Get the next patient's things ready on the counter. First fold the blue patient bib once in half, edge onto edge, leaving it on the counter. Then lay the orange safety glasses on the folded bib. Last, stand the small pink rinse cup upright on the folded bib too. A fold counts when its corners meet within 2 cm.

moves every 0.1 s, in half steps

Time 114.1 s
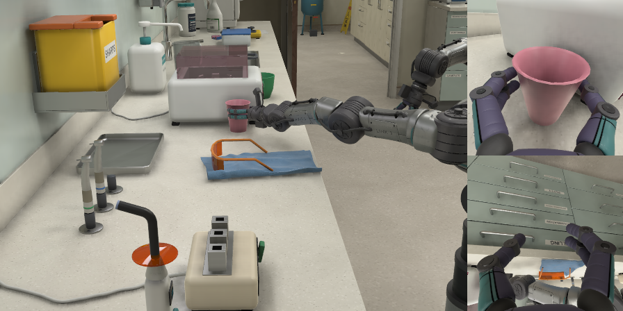C519 R601606602457590490528502404040t500474596i508526596m492525597e665565638 L501603637435510575576500566059t500539596i508468597m492470597e564590562

Lt500501500m500505500
Lm500505500
Lm500505500
Lt500494500i500502500m500501500
Lt500488501i500506500m500503500
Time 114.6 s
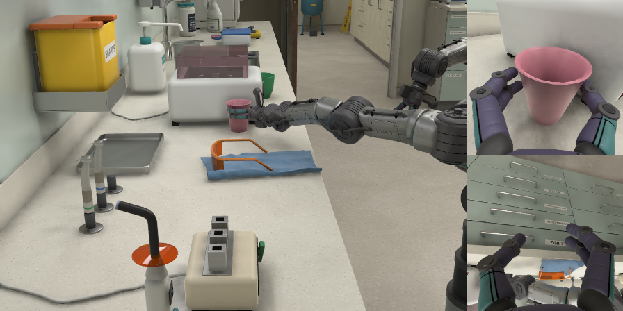C519 R601606602457590490528502404040t500474596i508526596m492525597e665565638 L501603637435510575576500566057t500539596i508469597m492472597e564590562

Lt500484500i500509500m500507499
Lt500485500i500510500m500511499
Li500511499m500513498
Li500512499
Li500511499
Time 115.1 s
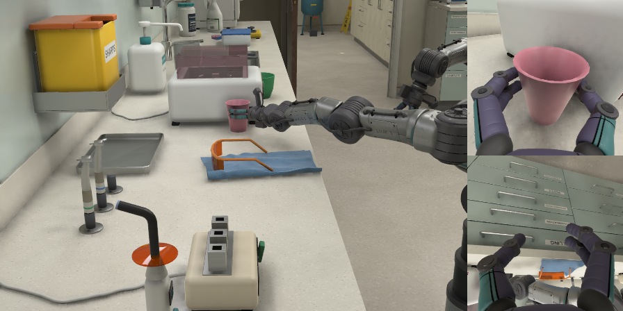C519 R601606602457590490528502404040t500474596i508526596m492525597e665565638 L501603637435510575576500566054t500537596i508470597m492473597e564590562

Lt500486499
hold
L503490496
L504476488
L507458479
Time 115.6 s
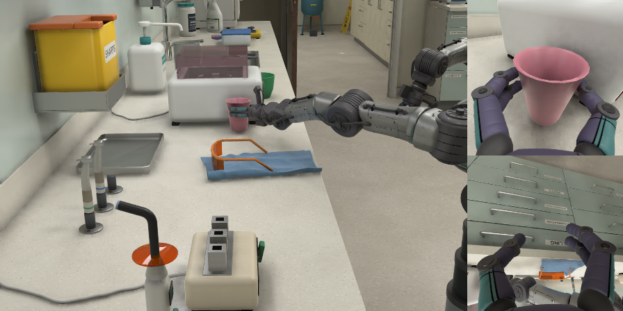C519 R601606602457590490528502404040t500474596i508526596m492525597e665565638 L502601636435510575576500566053t500536596i508470597m492473597e563584561

L512442471500502500500
L518440458500506500500
L526448439500508500500
L533464422500510498500
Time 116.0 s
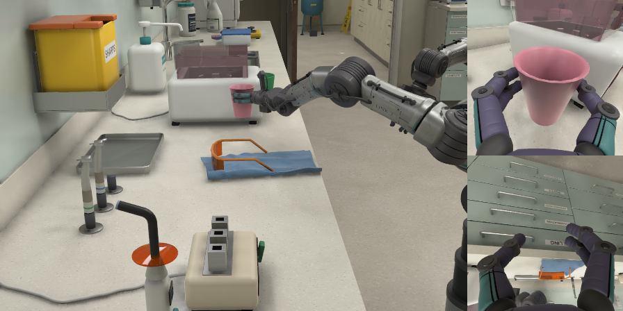C519 R601606602457590490528502404040t500474596i508526596m492525597e665565638 L505589627437510577578500563053t500536596i508470597m492473597e559564550

L538484414498512498500
L540496413498514500500e486454405
L540500411500514500500e491468404
L540502411500514500500
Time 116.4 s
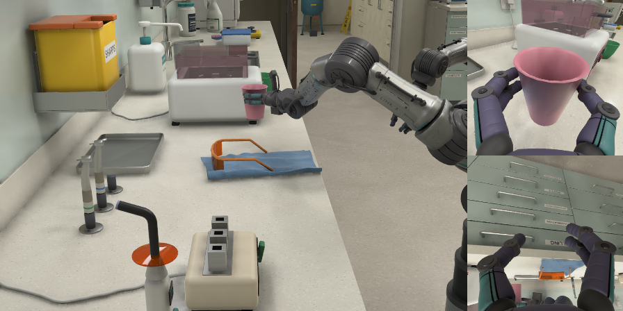C519 R601606602457590490528502404040t500474596i508526596m492525597e665566638 L513587608444510583583500556053t500536596i508470597m492473597e556553530

L540502411500514500500
L538500410500514498500
L538498410500514498500
L535500420498512500500
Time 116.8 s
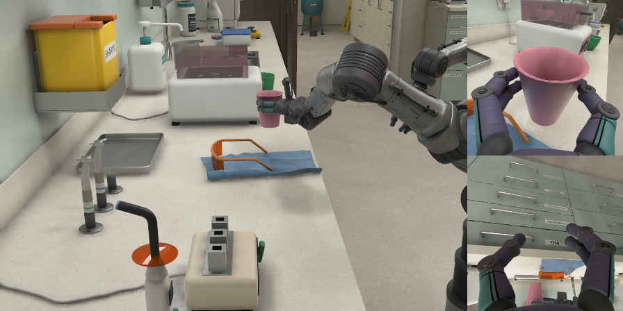C519 R601606602457590490528502404040t500474596i508526596m492525597e665566638 L521587589453510588588499547053t500536596i508470597m492473597e556553506

L528502439498510500500
L521504450500508500500
L518506454500506500500e529472482
L521514448500506502500e549414541
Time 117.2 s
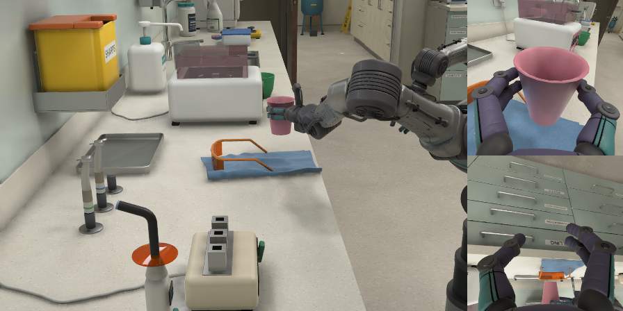C519 R601606602457590490528502404040t500474596i508526596m492525597e665566638 L526588577459510590591500542053t500536596i508470597m492473597e560554494

L526524441500508500500e546422550
L526530445500510498500e524464529
L518532456500508498500e504490515
L511522475e497498510
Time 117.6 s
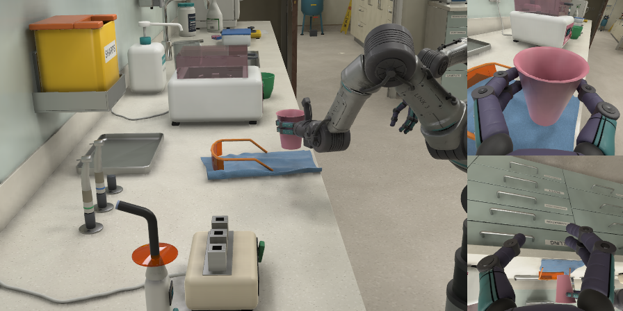C519 R601606602457590490528502404040t500474596i508526596m492525597e665565638 L531594566464510593593499536053t500536596i508470597m492473597e566544501

hold
L500502498
hold
hold
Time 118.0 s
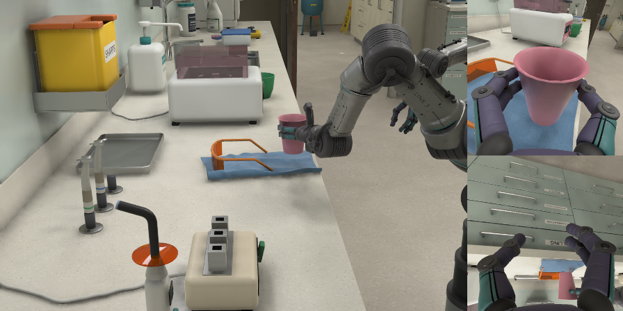C519 R601606602457590490528502404040t500474596i508526596m492525597e665565638 L532595565464510593593500536053t500536596i508470597m492473597e566544501

L500510500e492504511
L500528500e480510526
L500536500e475514535
L500536500e475516535
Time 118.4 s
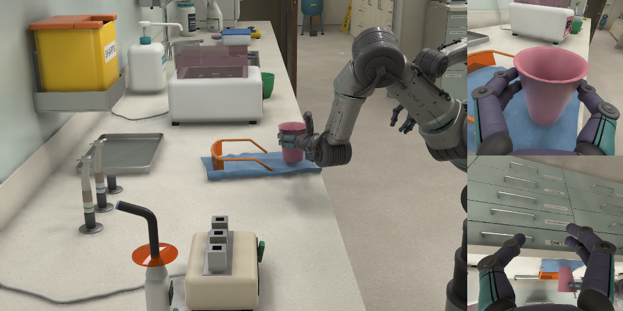C519 R601606602457590490528502404040t500474596i508526596m492525597e665565638 L532601565464510593593499536053t500536596i508470597m492473597e563545506

L500524500e483512524
hold
hold
Lt500487501i500509500m500510499
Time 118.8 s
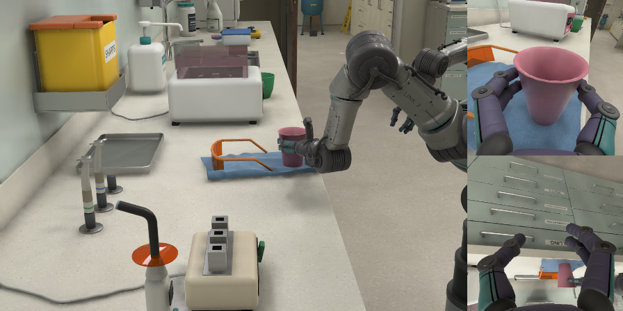C519 R601606602457590490528502404040t500474596i508526596m492525597e665565638 L532603565464510593593500536053t500536596i508470597m492473597e560547509

Lt500494501i500504500m500505500
Lt500501500i500499500m500499500
hold
Li500499500m500499500
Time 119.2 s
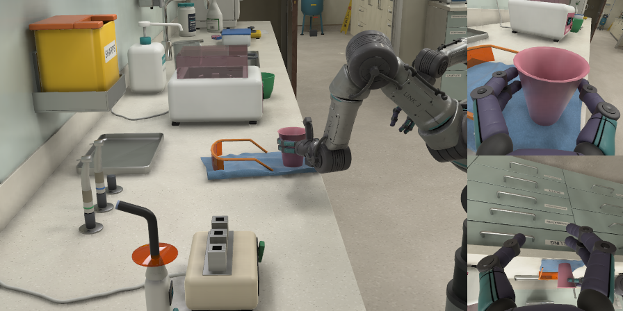C519 R601606602457590490528502404040t500474596i508526596m492525597e665565638 L532603565464510593593500536057t500538596i508469597m492471597e561547509

Lt500501500i500499500m500499500
Lt500501500i500498500m500498500
Lt500505500i500495500m500494500
Lt500506500i500492500m500489500
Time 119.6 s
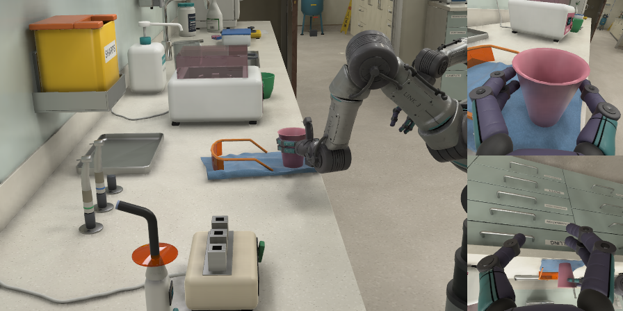C519 R601606602457590490528502404040t500474596i508526596m492525597e665565638 L532603565464510593593500536063t500541596i508465597m492468597e561547509

Lt500507500i500490500m500487500
Lt500508500i500489500m500487500
Li500491500m500490500
Lt500502501
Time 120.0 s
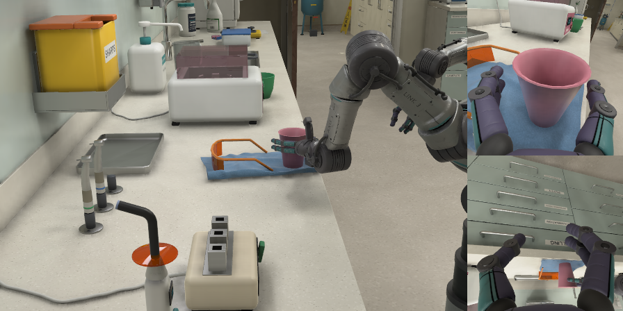C519 R601606602457590490528502404040t500474596i508526596m492525597e665565638 L532603565464510593593500536083t500550596i508453597m492452597e561547509

hold
Lt500499500
L500484498
L503462496e529468506
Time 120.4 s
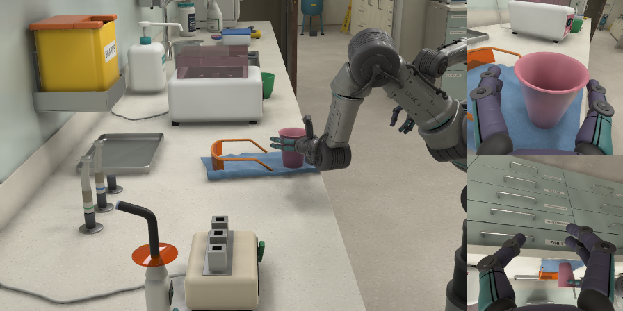C519 R601606602457590490528502404040t500474596i508526596m492525597e665565638 L532600564464510593593500536083t500549596i508452597m492451597e561546509

L503440492498500500500e554448521
L504424486496500499500e574438534
L501422476488504496500e586440540
L497430465477508493500e585452542
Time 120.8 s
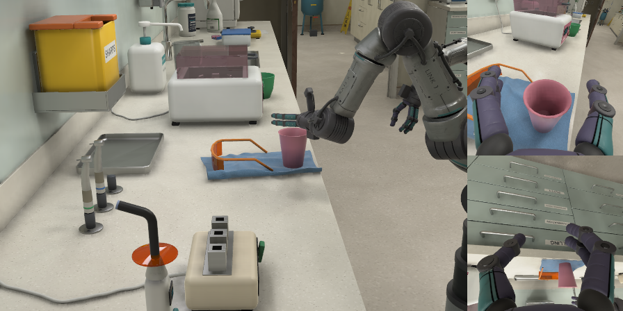C519 R601606602457590490528502404040t500474596i508526596m492525597e665565638 L532585561467517593594500534083t500549596i508452597m492451597e576534515

L493442459467508490500e573468544
L492450457465506489500e554482550
L492456457465506487500e531494555
L492458457465508487500e515504554
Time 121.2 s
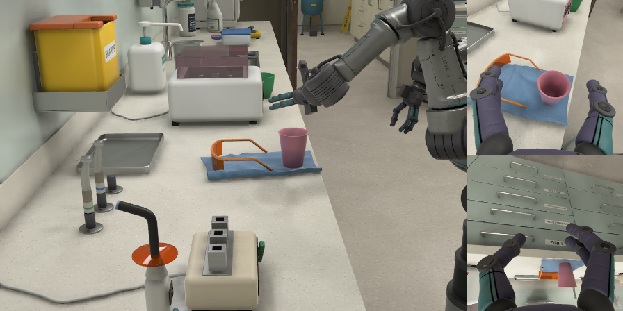C519 R601606602457590490528502404040t500474596i508526596m492525597e665565638 L530575551474543587596501529083t500549596i508452597m492451597e588529525

L495462461469508488500e502508547
L496470467475506491500e496508534
L497480479485504494500e493506519
hold
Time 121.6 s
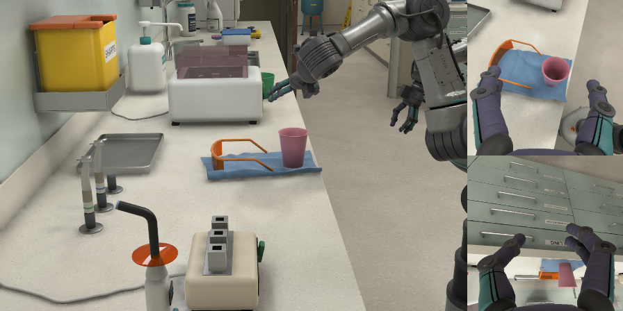C519 R601606602457590490528502404040t500474596i508526596m492525597e665565638 L530570545480557580597500525083t500549596i508452597m492451597e588531532

L500498500498500500500
hold
L500500500
hold
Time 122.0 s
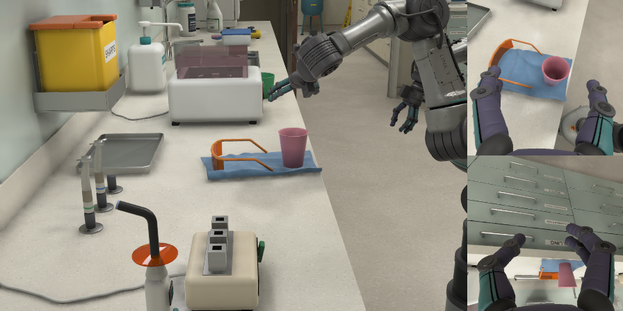C519 R601606602457590490528502404040t500474596i508526596m492525597e665565638 L530570545480558579597500525083t500549596i508452597m492451597e588531533

hold
hold
hold
hold
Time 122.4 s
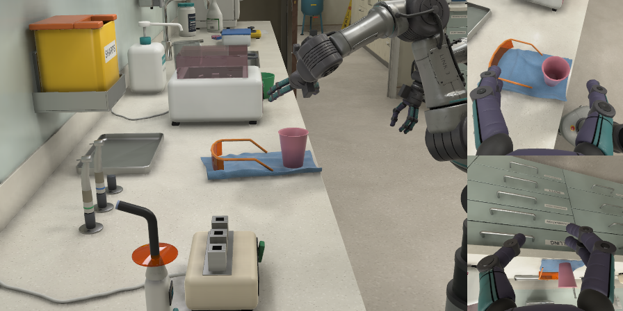C519 R601606602457590490528502404040t500474596i508526596m492525597e665565638 L530570545480558579597500525083t500549596i508452597m492451597e588531533

hold
hold
hold
hold
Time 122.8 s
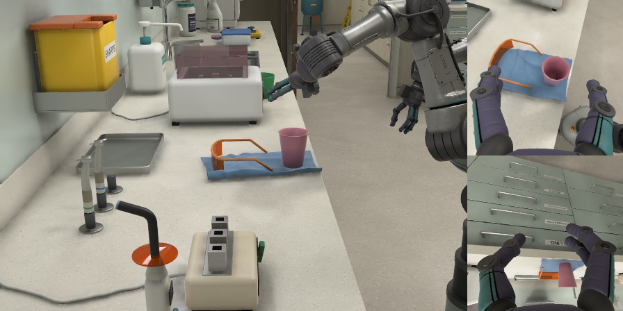C519 R601606602457590490528502404040t500474596i508526596m492525597e665565638 L530570545480558579597500525083t500549596i508452597m492451597e588531533

done
